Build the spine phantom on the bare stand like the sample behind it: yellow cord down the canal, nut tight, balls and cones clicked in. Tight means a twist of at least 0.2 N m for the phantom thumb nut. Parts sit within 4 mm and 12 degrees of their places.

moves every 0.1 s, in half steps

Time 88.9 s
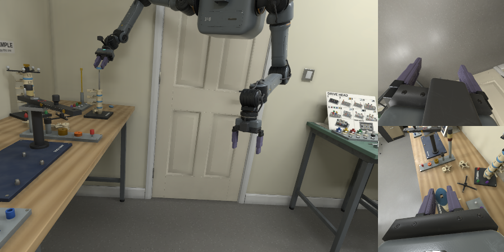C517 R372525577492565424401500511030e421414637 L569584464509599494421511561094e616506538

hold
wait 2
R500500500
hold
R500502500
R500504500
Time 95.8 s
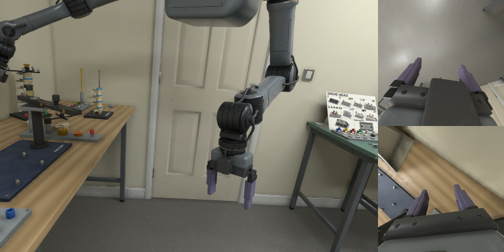C517 R301559464482590459423513562064e377457512 L535584373509599494421511561094e582506449

B512503500
hold
hold
hold
hold
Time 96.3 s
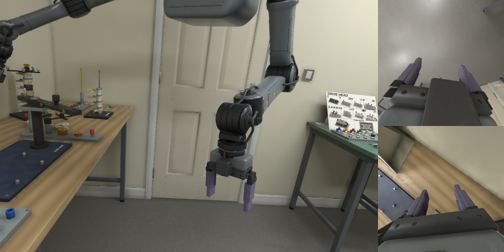C517 R301559463482590460423513562064e376457509 L535584372509599494421511561094e581506446

hold
hold
hold
R500508500e500508500 L500508500e500508500
R500522500e500522500 L500522500e500522500
R502538500e500536500 L500536500e500536500
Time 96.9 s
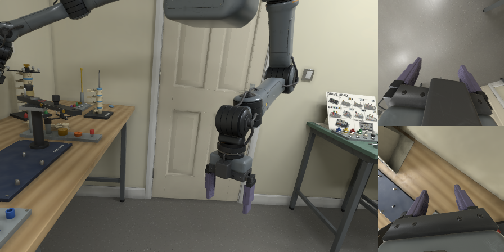C517 R301561463482590460423513562064e376459509 L534587372509599494421511561094e581508446

R500548500e501546494 L500546500e500542498
R500552500e503550490 L500552500e500542498
R500546498e501544494 L500546500e500540498
R500538500e500538502 L500538500e500540500
R500536500e501538504 L500538500e500540502
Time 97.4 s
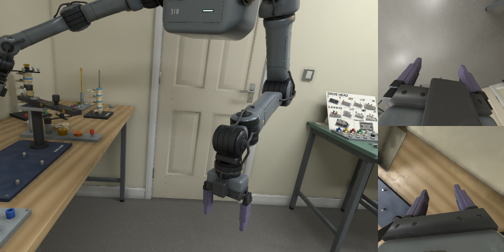C517 R301574462483590459423513562064e376472507 L535599372509599494421511561094e581520446

R500534500e499536504 L500536500e500540502
R500524500e497528510 L500524500e501536504
hold
hold
hold
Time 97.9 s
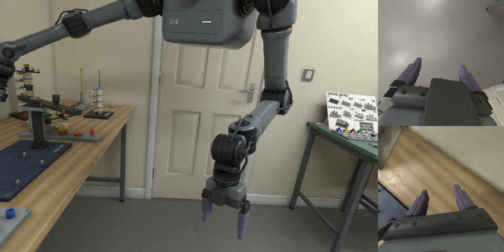C517 R301579463482590460423513562064e376477509 L534604372508599494421511561094e581526446

hold
hold
R512504527507506495500
R526506553515512492500
R537506575518516487500
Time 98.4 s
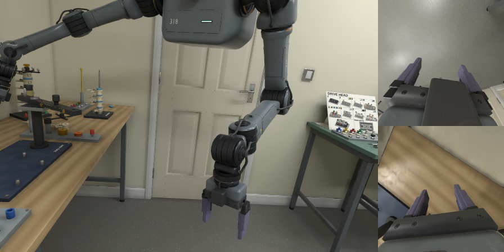C517 R303580468484592465426512567064e376476513 L534604372509599494421511561094e581526446

R545508586522520485500
R550510592526522484500
R550508592526522482500
R547508588524520482500
R544508582522518485500
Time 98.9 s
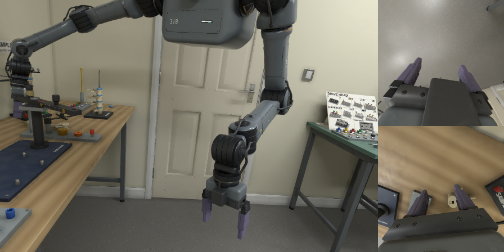C517 R316582492494599489442505582064e377470524 L534604372508599494421511561094e581526446

R536506567519516489500
R527502547515518490500
R514502524507546493500
R503500506502576498500
R500500502500590500500
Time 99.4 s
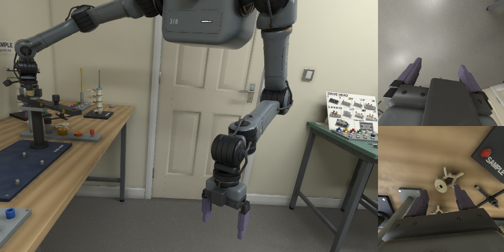C517 R322582503500600500478500597064e378469526 L534604372509599494421511561094e581526446

R500500500500594500500
R500500500500594500500
R500500498500592500500
R500500498500594500500
R500502500500588500500
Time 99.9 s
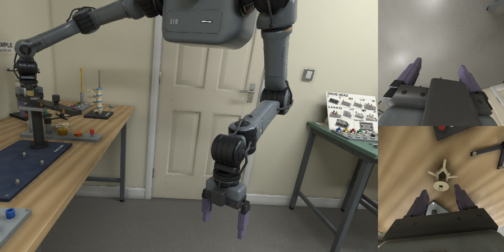C517 R322582503500600500562500578064e379471527 L535604372509599494421511561094e581526446

R500512500500554500500
R500522500
hold
R500504500
hold
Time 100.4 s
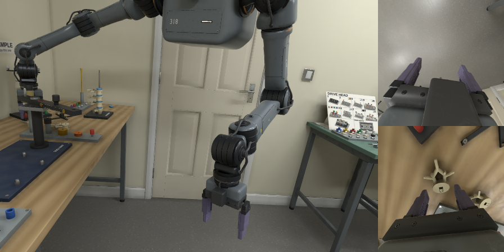C517 R322585503500600500579500561064e379474526 L535604372509599494421511561094e581526446

hold
hold
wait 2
R500520500
R502540500
R502544498
